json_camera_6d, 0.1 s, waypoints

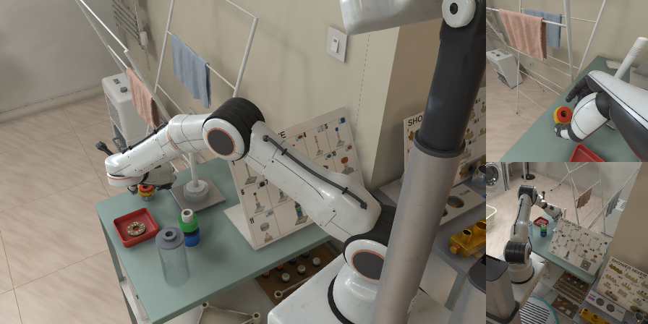R -308 66 1486, -31 49 81, 68 -48 55, 42, tips 21 23 177, 21 110 178, 9 62 105, -14 57 94, -30 56 85. Base. Camera 1035, -3 -78 -62
{"arm": {"position": [-0.308, 0.066, 1.486], "rotation": [-0.660, -0.728, 0.186, 0.683, -0.478, 0.552], "gripper": 0.042, "thumb": [0.021, 0.023, 0.177], "index": [0.021, 0.110, 0.178], "middle": [0.009, 0.062, 0.105], "ring": [-0.014, 0.057, 0.094], "little": [-0.030, 0.056, 0.085]}, "base": [0.000, 0.000, 0.000]}

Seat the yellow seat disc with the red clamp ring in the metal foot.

{"arm": {"position": [-0.308, 0.072, 1.491], "rotation": [-0.659, -0.730, 0.181, 0.683, -0.479, 0.551], "gripper": 0.041, "thumb": [0.021, 0.023, 0.177], "index": [0.021, 0.110, 0.178], "middle": [0.009, 0.062, 0.105], "ring": [-0.014, 0.057, 0.094], "little": [-0.030, 0.056, 0.084]}, "base": [0.000, 0.000, 0.001]}
